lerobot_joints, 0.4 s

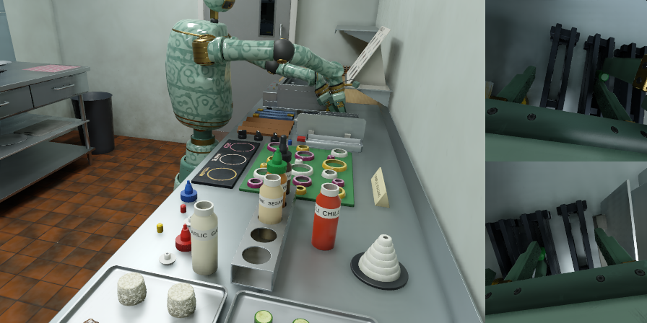R joints 102 12 -122 56 -104 65 41, 675 -151 944, 35 -7 -93, -19 -98 0, 84. L joints 75 -2 -76 55 57 -75 -109, 662 -46 928, 59 -12 -80, -20 -98 0, 90. Torso joints 342. Base. Camera 311 -1749 1387, -5 92 -39, 100 7 2
{"right_j1.pos": 102.1, "right_j2.pos": 12.1, "right_j3.pos": -121.9, "right_j4.pos": 56.3, "right_j5.pos": -104.1, "right_j6.pos": 65.3, "right_j7.pos": 40.5, "right_grip.pos": 76, "left_j1.pos": 74.7, "left_j2.pos": -2.4, "left_j3.pos": -75.6, "left_j4.pos": 55.1, "left_j5.pos": 57.0, "left_j6.pos": -74.7, "left_j7.pos": -108.8, "left_grip.pos": 81, "t1.pos": 342.1, "forward.pos": 0.0, "left.pos": 0.0, "turn_left.pos": 0.0}

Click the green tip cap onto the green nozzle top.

{"right_j1.pos": 102.0, "right_j2.pos": 12.1, "right_j3.pos": -120.9, "right_j4.pos": 55.4, "right_j5.pos": -100.1, "right_j6.pos": 70.1, "right_j7.pos": 34.9, "right_grip.pos": 76, "left_j1.pos": 75.2, "left_j2.pos": -2.1, "left_j3.pos": -73.7, "left_j4.pos": 56.7, "left_j5.pos": 63.2, "left_j6.pos": -81.2, "left_j7.pos": -108.5, "left_grip.pos": 82, "t1.pos": 342.2, "forward.pos": 0.0, "left.pos": 0.0, "turn_left.pos": 0.0}
